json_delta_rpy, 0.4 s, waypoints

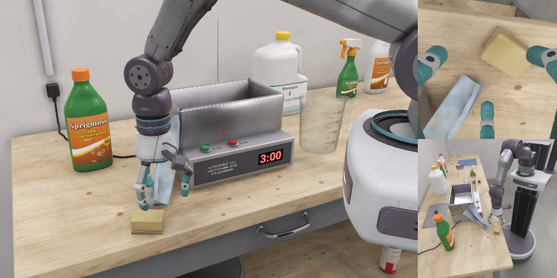R 468 7 76, -2 0 -100, 92 38 -2, 78, tips 0 -46 123, 39 23 123, -39 23 123. Camera 165 571 461, 31 -86 -40, -94 -34 -1

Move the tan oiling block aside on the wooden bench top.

{"arm": {"position": {"x": 8.2, "y": 10.0, "z": -10.5}, "rotation": {"roll": -0.2, "pitch": -0.4, "yaw": -1.1}, "thumb": {"thumb_x": 0.0, "thumb_y": 0.6, "thumb_z": -0.5}, "index": {"index_x": 0.8, "index_y": 0.0, "index_z": 0.1}, "middle": {"middle_x": -0.8, "middle_y": 0.0, "middle_z": 0.1}}}
